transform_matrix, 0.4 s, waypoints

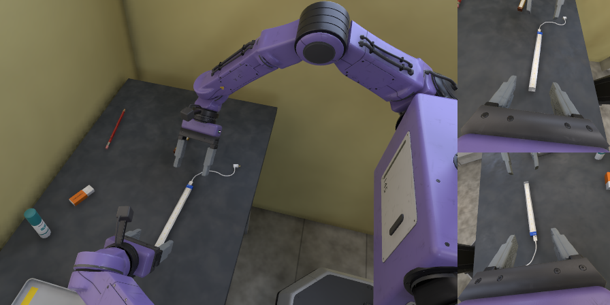R 567 -111 57, 6 70 -71, 100 -8 0, 69. L 582 114 56, -6 -69 -72, -100 8 0, 69. Camera 337 429 789, 15 -64 -76, -96 -26 2
right matrix: 0.060 0.997 0.058 0.567 0.705 -0.083 0.704 -0.111 0.707 -0.002 -0.707 0.057; gripper: 0.069
left matrix: -0.059 -0.997 -0.059 0.582 -0.721 0.083 -0.688 0.114 0.690 0.001 -0.723 0.056; gripper: 0.069

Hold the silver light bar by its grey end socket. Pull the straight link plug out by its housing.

right matrix: 0.054 0.997 0.052 0.567 0.706 -0.075 0.705 -0.105 0.706 -0.001 -0.708 0.044; gripper: 0.034
left matrix: -0.059 -0.997 -0.057 0.582 -0.721 0.082 -0.688 0.111 0.690 0.000 -0.724 0.042; gripper: 0.039
